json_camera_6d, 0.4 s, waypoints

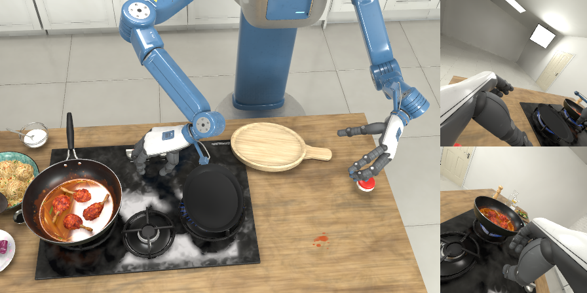R -225 77 1687, -30 61 73, -95 -17 -25, 47, tips 21 32 176, 30 100 178, 6 100 178, -18 101 173, -39 104 155. L 417 16 1647, -90 32 28, -7 -75 66, 136, tips 21 15 175, 30 -148 177, 6 -149 178, -18 -150 173, -40 -147 146. Camera 1549, 3 -60 -80
{"right": {"position": [-0.225, 0.077, 1.687], "rotation": [0.030, 0.771, -0.636, -0.953, -0.169, -0.250], "gripper": 0.047, "thumb": [0.021, 0.032, 0.176], "index": [0.030, 0.100, 0.178], "middle": [0.006, 0.100, 0.178], "ring": [-0.018, 0.101, 0.173], "little": [-0.039, 0.104, 0.155]}, "left": {"position": [0.417, 0.016, 1.647], "rotation": [-0.421, -0.576, -0.701, -0.067, -0.750, 0.658], "gripper": 0.136, "thumb": [0.021, 0.015, 0.175], "index": [0.030, -0.148, 0.177], "middle": [0.006, -0.149, 0.178], "ring": [-0.018, -0.150, 0.173], "little": [-0.040, -0.147, 0.146]}}

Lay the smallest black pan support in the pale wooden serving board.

{"right": {"position": [-0.217, 0.139, 1.656], "rotation": [0.045, 0.758, -0.651, -0.936, -0.196, -0.292], "gripper": 0.047, "thumb": [0.021, 0.032, 0.176], "index": [0.030, 0.099, 0.178], "middle": [0.006, 0.101, 0.178], "ring": [-0.018, 0.101, 0.173], "little": [-0.039, 0.105, 0.155]}, "left": {"position": [0.417, 0.015, 1.647], "rotation": [-0.420, -0.578, -0.700, -0.067, -0.750, 0.658], "gripper": 0.136, "thumb": [0.021, 0.015, 0.175], "index": [0.030, -0.148, 0.177], "middle": [0.006, -0.149, 0.178], "ring": [-0.018, -0.150, 0.173], "little": [-0.040, -0.147, 0.146]}}
